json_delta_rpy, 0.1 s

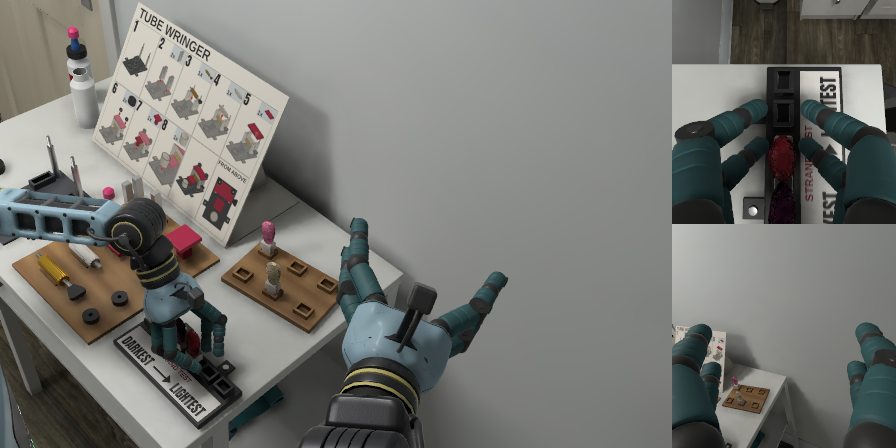R 471 -168 491, 78 62 -7, 61 -78 -13, 112, tips 19 -66 131, 19 66 131, -19 66 131, -19 -66 131. L 384 146 51, 13 -53 -84, -98 -22 -2, 26, tips 19 21 131, 19 -21 131, -19 -21 131, -19 21 131. Base. Camera 123 -477 980, 45 56 -69, 83 -56 8

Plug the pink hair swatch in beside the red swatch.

{"left": {"position": {"x": 0.0, "y": 0.0, "z": 11.0}}}
